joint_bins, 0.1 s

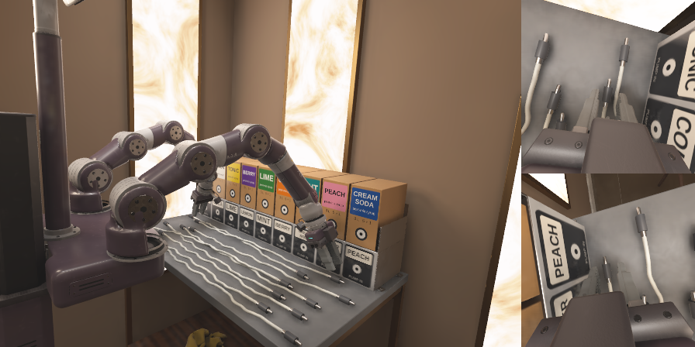R joints 10 55 5 77 -43 34 115, 595 -369 69, 20 -42 -88, -98 -4 -21, 30. L joints 9 55 6 77 -37 43 112, 556 356 59, 3 42 -91, 100 4 5, 30. Torso joints 657. Base. Camera -192 -848 488, 68 72 -16, 73 -68 5

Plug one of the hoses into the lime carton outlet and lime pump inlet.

127 135 126 121 132 132 122 77 128 131 129 126 126 126 131 78 128 128 128 128
